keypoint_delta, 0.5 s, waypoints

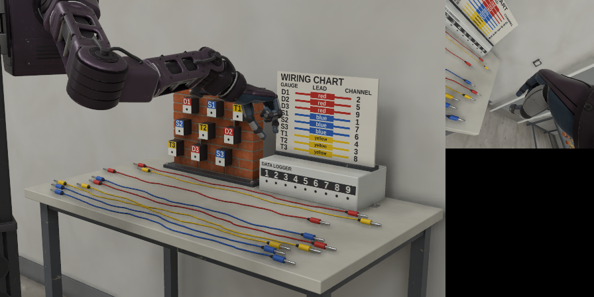R 97 258 1336, 37 93 -2, 78 -29 56, 11, tips 13 22 104, 13 55 106, 5 37 62, -9 34 56, -18 33 50. Base. Camera 561, 0 22 98, 100 0 0

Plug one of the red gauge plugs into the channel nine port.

R469537521528490492519489488t500500500i500500500m500500500l501500499
